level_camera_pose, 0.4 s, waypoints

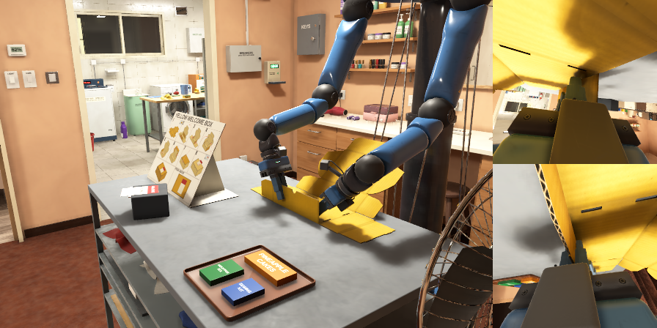R 107 437 1200, 23 90 -36, 85 -1 53, 7. L 201 451 1096, -51 71 48, -68 0 -73, 0. Base. Camera 1316, -1 26 96, 100 3 0
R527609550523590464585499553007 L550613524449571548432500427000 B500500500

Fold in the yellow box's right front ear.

R527610550523590464585500553000 L564613524459574553420500440000
